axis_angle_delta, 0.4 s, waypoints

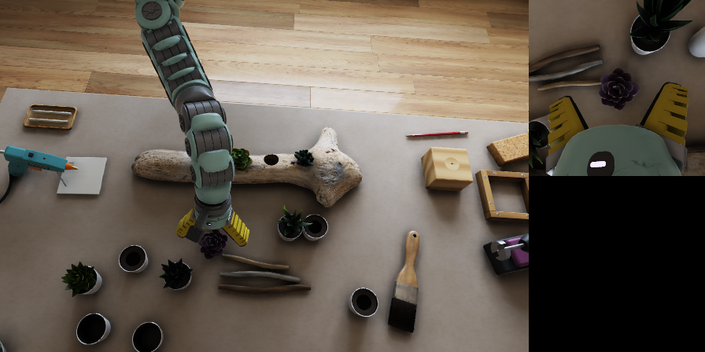R 532 486 68, 31 27 -91, 64 -77 0, 87. Camera 613 692 812, -31 -29 -90, -74 67 4

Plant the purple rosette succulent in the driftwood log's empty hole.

position: 0.5 0.5 -2.6; rotation: 0.27 -0.07 -0.96 1.3
